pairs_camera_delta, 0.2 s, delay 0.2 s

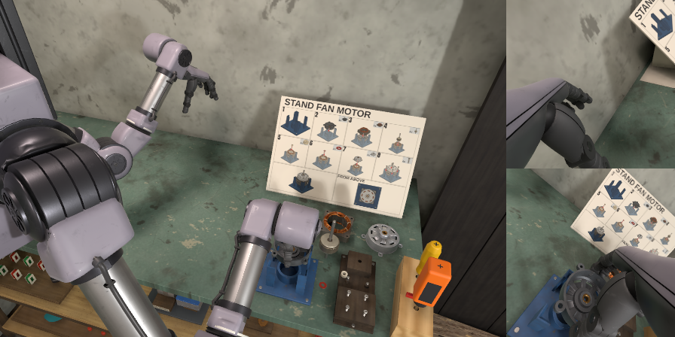R 91 184 858, -2 77 64, 28 -61 74, 79, tips 15 2 125, 25 96 126, 5 96 125, -12 42 56, -28 39 51. L -166 -206 1134, -2 77 64, -66 47 -58, 96, tips 15 12 123, 26 -105 124, 5 -106 125, -16 -106 122, -40 -102 103. Base. Camera 810, 2 -77 -64

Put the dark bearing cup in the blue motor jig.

R: position x=-1 y=+25 z=+19 rotation rx=-0.4 ry=+0.9 rz=+0.4 grip=-15 thumb thumb_x=+2 thumb_y=+27 thumb_z=-2 index index_x=-1 index_y=-15 index_z=+1 middle middle_x=+0 middle_y=-13 middle_z=-1 ring ring_x=+0 ring_y=-1 ring_z=+0 little little_x=+0 little_y=+0 little_z=+0 | base forward=+0 left=+0 turn_left=+0.0
